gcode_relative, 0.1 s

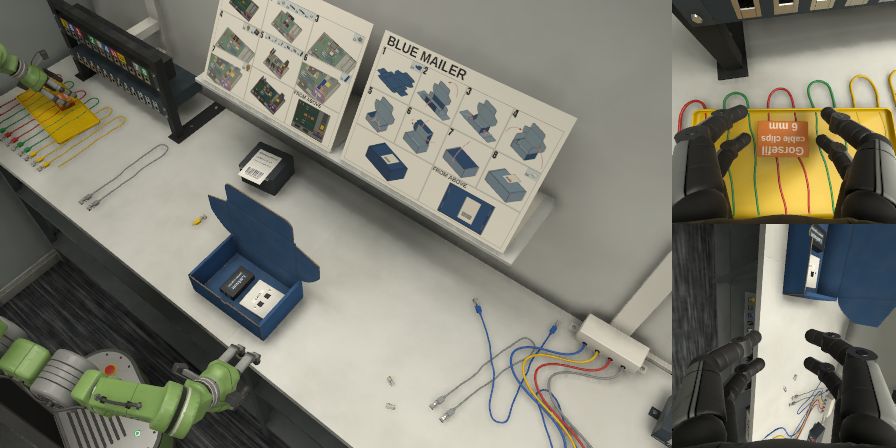R 469 -458 1020, 55 32 -77, 67 38 64, 48, tips 18 -32 147, 18 32 147, -18 32 146, -18 -32 147. L 424 772 898, 54 8 -84, 15 -99 0, 81, tips 18 49 147, 18 -49 146, -18 -48 146, -18 48 146. Base. Camera 383 -955 2168, 32 50 -81, 84 -54 0

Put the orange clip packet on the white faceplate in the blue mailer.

T2 G91 G1 X0.4 Y0.6 Z-6.4 A0.0 B0.0 C0.0 S74.6
T2 M100 (thumb) 0.0 -4.5 0.0
T2 M100 (index) 0.0 4.7 0.0
T2 M100 (middle) 0.0 4.6 0.0
T2 M100 (ring) 0.0 -5.5 0.0
